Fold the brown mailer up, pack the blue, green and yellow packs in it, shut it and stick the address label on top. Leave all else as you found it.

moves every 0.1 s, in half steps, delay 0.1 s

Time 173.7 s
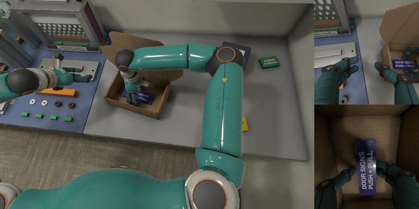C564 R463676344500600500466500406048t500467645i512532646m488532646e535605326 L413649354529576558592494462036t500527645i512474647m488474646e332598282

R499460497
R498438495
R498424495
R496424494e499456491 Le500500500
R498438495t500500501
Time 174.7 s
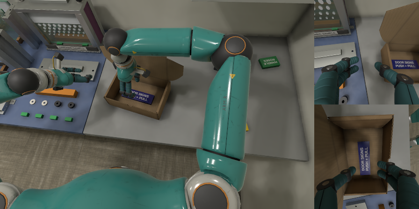C564 R462653342500600500466500406049t500466646i512532646m488532646e535593324 L413649354529576558592494462036t500527645i512474647m488474646e332598282

R503498499t500496500i500504501m500505501
R513498492500492500500t500487500i500513501m500513501
R532496482502480501500t500480500i500520500m500520500
R558494468504464501500t500483500i500517500m500517500
R579492458504452501500
R594492453504444501500
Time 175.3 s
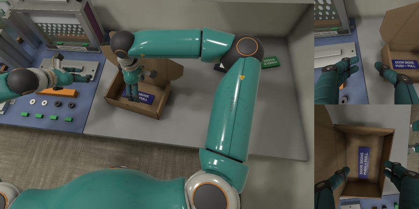C564 R475652336499600502491502400089t500446646i512552647m488553647e548592319 L413649354529576558592494462036t500527645i512474647m488474646e332598282

R599492455504442501500
R604494459502440501500e602496428
R607494464503440499500e596492418
R608496473504442499500
R606498483504442499500
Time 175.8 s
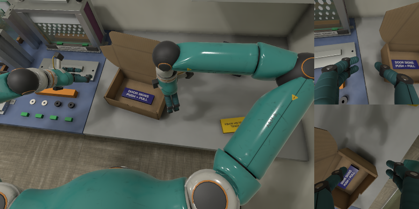C564 R503650326496600506545507411091t500445646i512553647m488554647e576592298 L413649354529576558592494462036t500527645i512474647m488474646e332598282

R606498500505442498500
R605500515505444498500
R606502525505446498500
R606500532508448496500
R607500534508448496500
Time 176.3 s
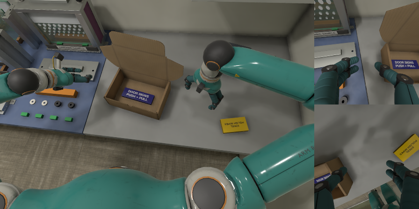C564 R530650329495599509581509442091t500445646i512553647m488554647e590592273 L413649354529576558592494462036t500527645i512474647m488474646e332598282

R607502532506446496500
R607502532508446496500
R607502534508448495500
R606506536511454493500
R604512535513460494500
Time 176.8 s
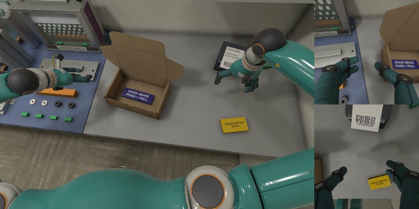C564 R562651340493599513599508492091t500445646i512553647m488554647e593590263 L413649354529576558592494462036t500527645i512474647m488474646e332598282

R601518539515472493500
R598524542517482493500
R597528544519488494500
R594530545522490493500
R582530544519492494500
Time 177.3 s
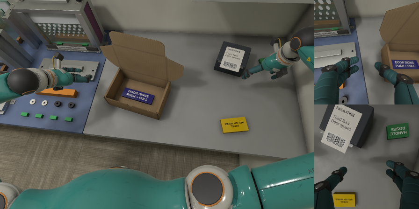C564 R587657351494596526599504510091t500445646i512553647m488554647e593591262 L413649354529576558592494462036t500527645i512474647m488474646e332598282

R566528547515494495500
R546526550512496496500
R532526554
R523524555507500498500e489518549
R519524554507502498500
